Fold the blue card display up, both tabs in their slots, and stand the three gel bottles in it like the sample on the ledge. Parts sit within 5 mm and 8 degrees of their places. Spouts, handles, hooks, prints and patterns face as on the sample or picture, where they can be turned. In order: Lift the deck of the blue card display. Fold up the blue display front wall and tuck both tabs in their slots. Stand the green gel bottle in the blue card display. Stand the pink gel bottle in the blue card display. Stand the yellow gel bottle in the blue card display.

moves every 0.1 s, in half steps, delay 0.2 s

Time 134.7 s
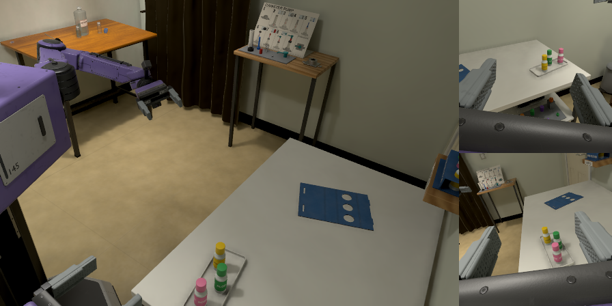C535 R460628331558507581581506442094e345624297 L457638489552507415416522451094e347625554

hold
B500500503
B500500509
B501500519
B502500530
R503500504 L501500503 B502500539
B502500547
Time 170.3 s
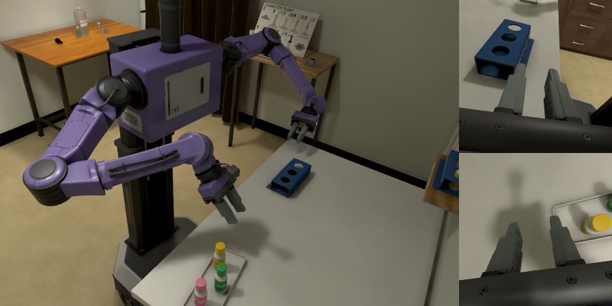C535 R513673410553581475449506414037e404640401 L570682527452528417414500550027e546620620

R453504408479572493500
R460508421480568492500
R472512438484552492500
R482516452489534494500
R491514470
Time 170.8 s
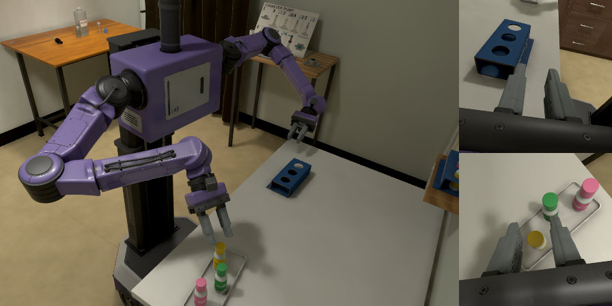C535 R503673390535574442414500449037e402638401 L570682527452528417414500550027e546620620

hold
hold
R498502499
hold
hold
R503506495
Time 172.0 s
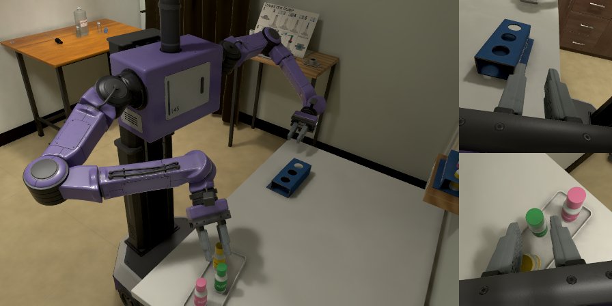C535 R503679382529571436409500459037e404640401 L570683527452528417414500550027e546620620

R506518485
hold
R502504496
R501500498
R501500498500500500481
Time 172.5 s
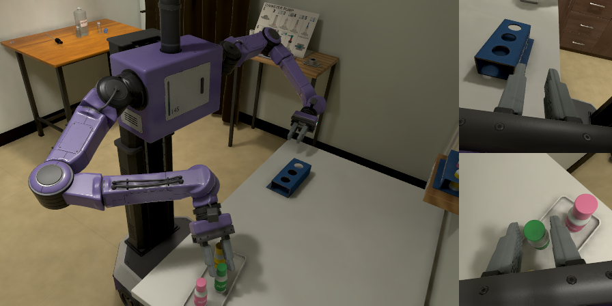C535 R505685377529571436409500459037e406644402 L570682527452528417414500550027e546620620

hold
hold
hold
hold
R500500500500500500493
R500500500500500500504
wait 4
R500492500
R499480502
R503446506504490505500
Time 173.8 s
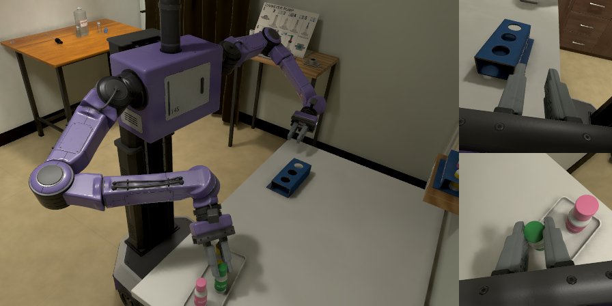C535 R505685377529571435409500459023e406644402 L570683527452528417414500550027e546620620

R508414515507478508500
R522386536510462514500
R535376563513450518500
R555386594515442519500e551472484
R569406619516440517500e574482484
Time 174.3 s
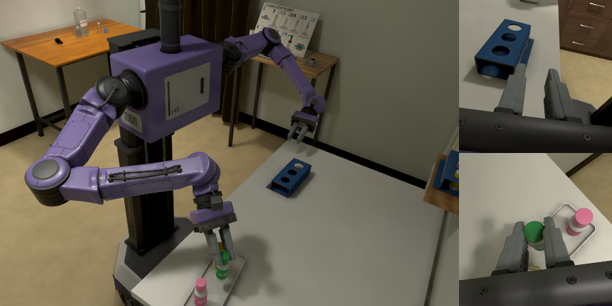C535 R506673379533574441414498450023e406639401 L570682527452528417414500550027e546620620

R580434636513440514500e591492489
R584454645512442511500e600496494
R586474651511446508500e606500501
R588488652510448507500e613506509
R587500654509450505500
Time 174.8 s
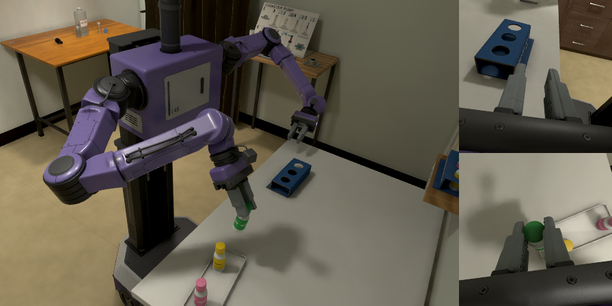C535 R520655402543583464442495419023e420635398 L570682527452528417414500550027e546620620

R587508654506452501500
R587516654507452499500
R588522652505452498500
R586528651506454497500e603534554
R586532651507454495500
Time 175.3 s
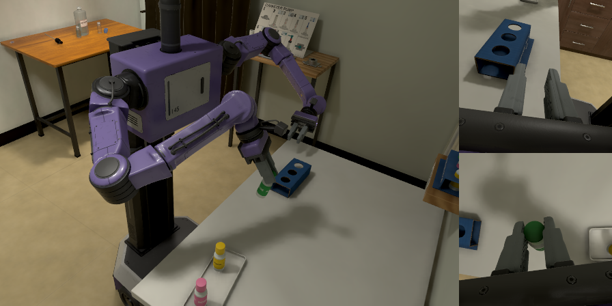C535 R538654434549586486474499403023e443636402 L570683527452528417414500550027e546620620

R586536651508452493500
R584538650507452490500
R584542650506450488500
R582544649507446486500e567544583
R578546644507442483500e558548584
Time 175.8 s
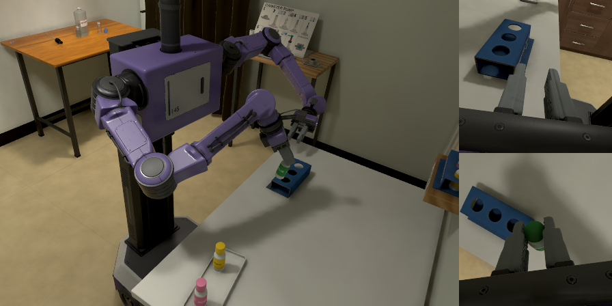C535 R556661465552585507508503400023e464642414 L570683527452528417414500550027e546620620

R574544635507440479500
R559538612508440475500
R546530585507444474500
R527520552507456479500
R515512528505470482500
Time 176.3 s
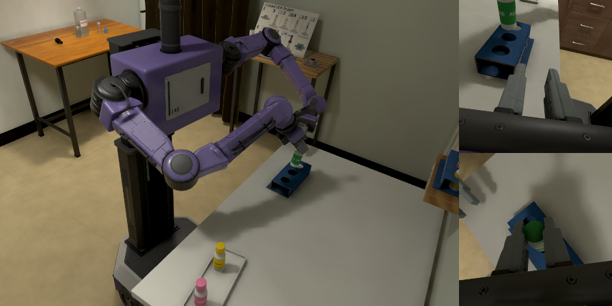C535 R571669494553578532548504412023e476650430 L570683527452528417414500550027e546620621

R506506510504482488500
hold
hold
hold
hold
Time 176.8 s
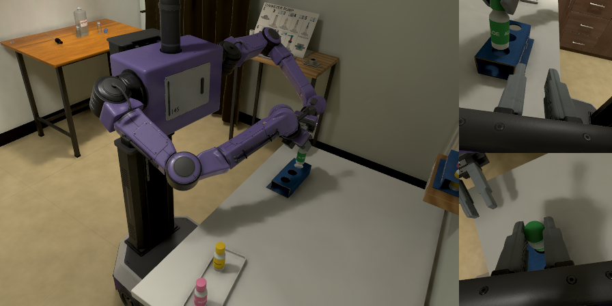C535 R575672501553571547566500425023e476654434 L570683527452528417414500550027e546620621

R498504499
R496510498
R496518498
R496524498
R498536499
R498544499
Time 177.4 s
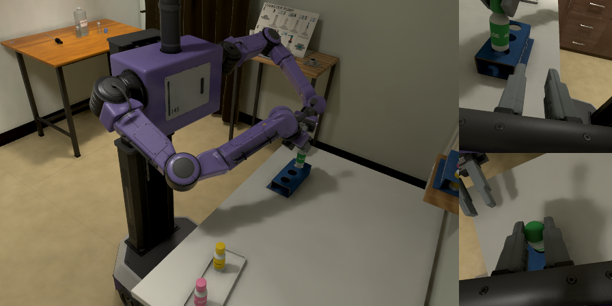C535 R575674501553571547566500425023e475655434 L570683527452528417414500550027e546620621

R500548500
R497546501
R499536502
R500524500
R500514500
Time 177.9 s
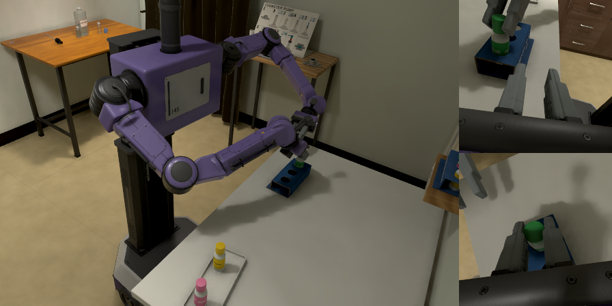C535 R574682501553571547566500425023e473659435 L570683527452528417414500550027e546620621

hold
hold
R498502499499500502514
Re499506506
hold
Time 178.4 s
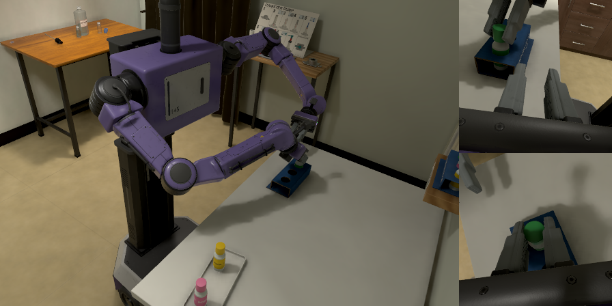C535 R574685501553571547566500425023e473660435 L570682527452528417414500550027e546620621

R500500500
R500498500
R496492498
R494480495
R488460489
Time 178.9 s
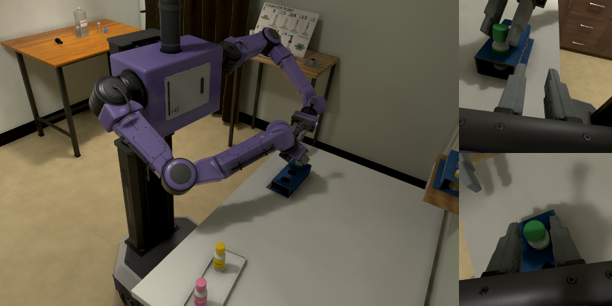C535 R574685501553571547566500425037e473661436 L570683527452528417414500550027e546620620

R481444481500502500500
R475442471499514506500
R466450457498528512500
R454464433496544521500
R439478409494558524500
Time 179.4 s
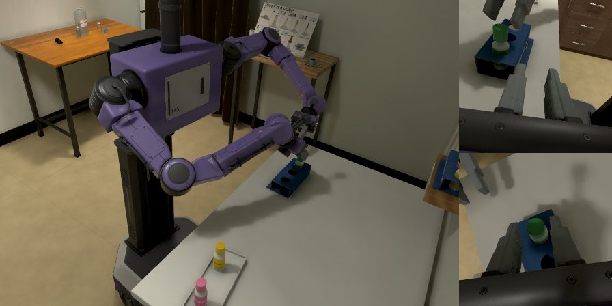C535 R572678498553572545565500424037e472658432 L570683527452528417414500550027e546620620

R422488382493566526500e449476433
R408492364492568523500
R399494352494566520500
R396496349494562515500
R394496348494560512500e398478431
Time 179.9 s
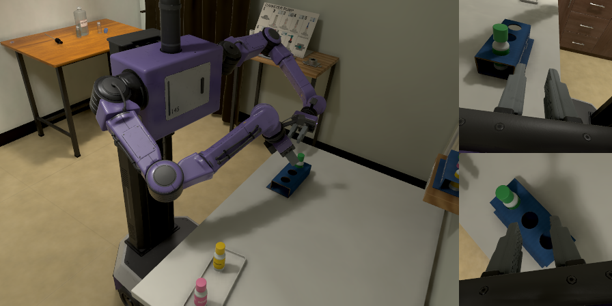C535 R559672479554581522531505405037e464652419 L570683527452528417414500550027e546620620

R394496348493558510500e390476438
R393498350492556507500e385478449
R393498350493556505500e378474457
R393500350492554503500e374472466
R394500348492554503500e371472475
